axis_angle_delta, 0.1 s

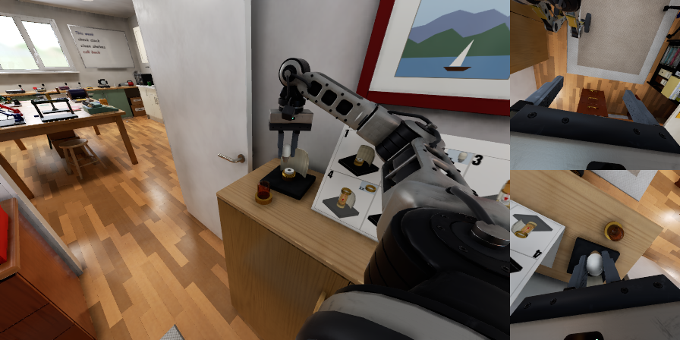R 375 -481 181, 1 0 -100, 73 68 1, 26. L 225 335 408, 0 0 -100, 0 100 0, 110. Base. Head -46 30. Camera 103 -65 401, 60 -62 -50, -72 -70 0

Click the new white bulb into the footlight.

right position: 1.7 -3.8 -0.3; rotation: 0.00 0.00 -1.00 8.0; gripper: 2.1
left position: 0.0 0.0 0.0
